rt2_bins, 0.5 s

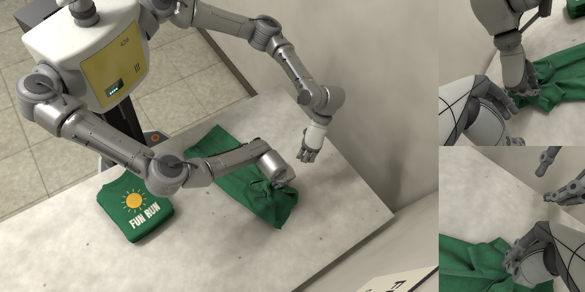R 688 128 44, -12 -21 -97, 48 84 -24, 0, tips 20 59 129, 27 63 137, 5 46 130, -11 52 132. L 718 255 142, -3 9 -100, -34 94 9, 38, tips 14 -24 134, 25 -77 136, 7 -78 135, -12 -78 131. Base. Camera 748 -370 1165, -25 39 -89, 81 58 3

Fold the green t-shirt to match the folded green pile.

0 129 123 123 128 128 128 255 124 103 142 132 144 136 129 137 131 128 134 128 128 128 128 128 128 128 163 128 128 128 128 128 128 128 128 128 128 128 128 128 128 128
